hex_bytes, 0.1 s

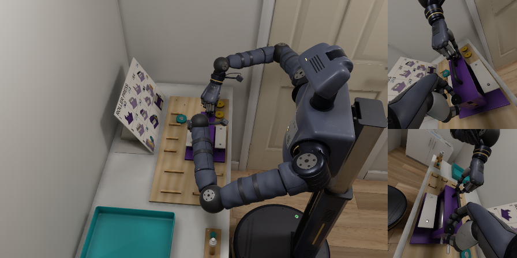R 85 1182 1214, 0 100 0, -48 1 -88, 20, tips 14 28 124, 24 62 125, 7 62 125, -10 40 63, -21 39 57. L 21 1181 1050, -1 100 -1, 10 0 -99, 12, tips 16 -27 124, 16 -64 126, 6 -44 73, -10 -40 65, -21 -39 59. Base. Camera 2147, 0 73 68, 100 0 0

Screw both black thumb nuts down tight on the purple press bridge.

800805801805805A0AF358008008008008008008008008008008007F47FD8077F17FE7FB7FB800806A28FFF8008008008008008008007FE7EE8028017EC80C8007EE800800800
